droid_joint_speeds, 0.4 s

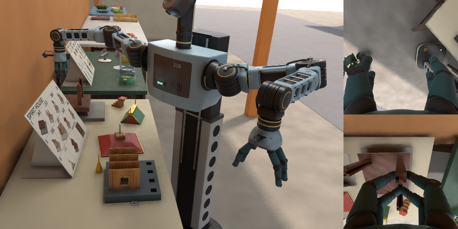R joints 71 113 -83 57 102 -85 73, 143 -766 942, 0 1 -100, -63 -78 0, 12, tips 19 -13 129, 19 15 130, -19 5 127, -19 -5 126. L joints 56 116 -53 114 -75 89 -87, 303 504 1007, 0 0 -100, 0 -100 0, 112, tips 19 66 131, 19 -66 131, -19 -66 131, -19 66 131. Torso joints 666. Base. Camera 1068 800 1500, -71 -58 -40, -65 75 6

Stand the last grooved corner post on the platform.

[0.00, -0.02, -0.07, 0.02, 0.01, 0.05, 0.03, 1.00, 0.000, 0.000, 0.000, 0.003, 0.000, -0.003, 0.000, 0.000, 0.000, 0.000, 0.000, 0.000, 0.00, 0.00, 0.00, 0.00, 0.00, 0.00, 0.00, 0.00, 0.000, 0.000, 0.000, 0.000, 0.000, 0.000, 0.000, 0.000, 0.000, 0.000, 0.000, 0.000, 0.000, 0.000, 0.000, 0.000]
